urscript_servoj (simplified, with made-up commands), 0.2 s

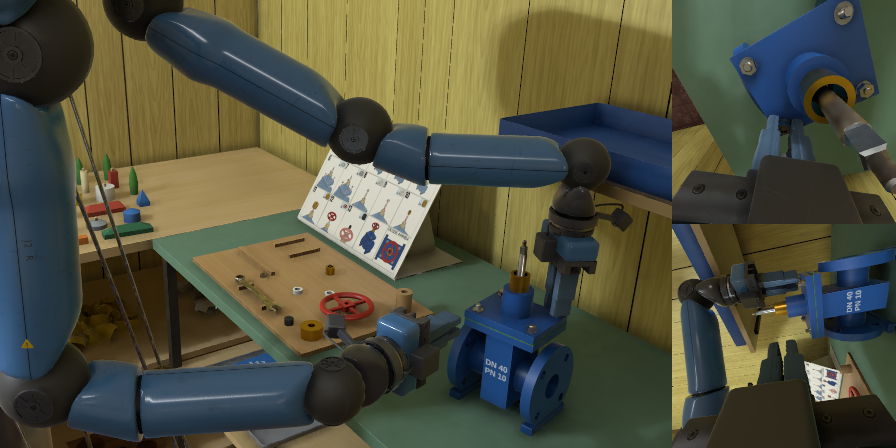R joints -7 -10 102 88 -40 2, 521 -16 991, 68 73 0, 0 0 -100, 7. L joints -10 56 36 -1 -94 -161, 706 112 963, -3 2 -100, -17 99 3, 14. Torso joints 720. Base. Camera 373 -938 1497, 0 93 -37, 100 1 2
right: servoj([-0.1251, -0.1767, 1.7737, 1.5426, -0.6974, 0.0344])
right: rq_move(236)
left: servoj([-0.1708, 0.9790, 0.6273, -0.0187, -1.6355, -2.8021])
left: rq_move(217)
set_torso([0.720])
set_base([0.000, 0.000, 0.0000])

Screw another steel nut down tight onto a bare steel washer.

right: rq_move(232)
left: servoj([-0.1702, 0.9877, 0.6081, -0.0149, -1.6320, -2.8465])
left: rq_move(208)
